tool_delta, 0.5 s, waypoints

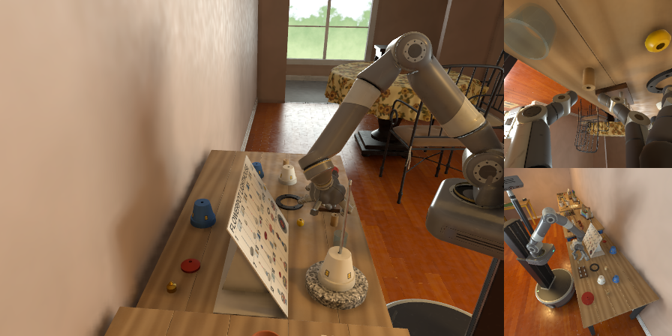R 296 687 1111, 38 81 44, -76 0 65, 36, tips 0 -31 176, 30 125 157, 0 28 178, -30 125 157. Base. Camera 759, 0 43 90, 100 -1 0

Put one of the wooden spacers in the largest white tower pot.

R520500528500500500501t500500499i500500500m500500500r500500500 B500500500
